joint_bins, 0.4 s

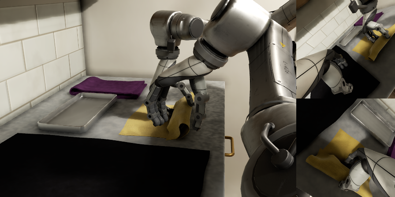R joints 34 40 -42 107 54 -101 52, 540 -220 39, -60 -2 -80, 80 3 -60, 49, tips 13 16 134, 25 81 135, 7 82 135, -11 79 131. L joints 38 27 -65 127 12 -96 68, 506 8 101, 0 0 -100, -97 25 0, 59, tips 12 -13 134, 25 -88 136, 7 -89 135, -11 -90 131. Torso joints 845. Base. Camera 414 616 354, 24 -92 -32, -97 -24 -2

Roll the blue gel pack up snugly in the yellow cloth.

161 127 105 84 179 123 121 93 128 120 129 129 131 128 128 129 128 128 126 128 128 128 128 128 128 128 128 146 128 128 128 128 128 128 128 128 128 128 128 128 128 128 128 128
